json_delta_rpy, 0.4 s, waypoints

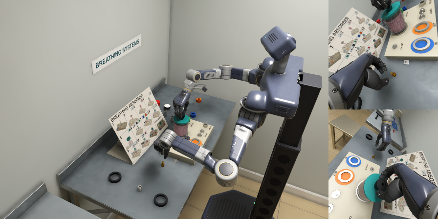R 483 41 1017, 0 -1 -100, 23 97 -1, 35, tips 14 20 124, 25 70 125, 7 71 125, -10 40 62, -21 39 57. L 461 317 928, 0 0 -100, -64 77 0, 20, tips 15 -30 124, 24 -64 125, 6 -64 125, -10 -40 66, -21 -39 59. Base. Camera 23 1275 1928, 35 -75 -56, -90 -44 3

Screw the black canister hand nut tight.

{"right": {"position": {"x": -0.9, "y": 1.1, "z": -0.3}, "rotation": {"roll": 0.3, "pitch": 0.3, "yaw": -44.8}, "grip": 0.20, "thumb": {"thumb_x": 3.0, "thumb_y": 16.9, "thumb_z": -3.0}, "index": {"index_x": -1.4, "index_y": -8.9, "index_z": -1.8}, "middle": {"middle_x": -0.3, "middle_y": -8.4, "middle_z": -2.5}, "ring": {"ring_x": 0.0, "ring_y": 0.5, "ring_z": -4.0}, "little": {"little_x": 0.0, "little_y": 0.8, "little_z": -3.9}}, "left": {"position": {"x": 0.1, "y": -0.2, "z": 0.0}, "thumb": {"thumb_x": 0.0, "thumb_y": 0.2, "thumb_z": 0.0}, "index": {"index_x": 0.1, "index_y": -0.2, "index_z": 0.0}, "middle": {"middle_x": 0.0, "middle_y": -0.2, "middle_z": 0.1}, "ring": {"ring_x": 0.0, "ring_y": 0.0, "ring_z": 0.1}, "little": {"little_x": 0.2, "little_y": 0.0, "little_z": 0.6}}, "base": {"forward": -0.2, "left": 0.0, "turn_left": 0.0}}
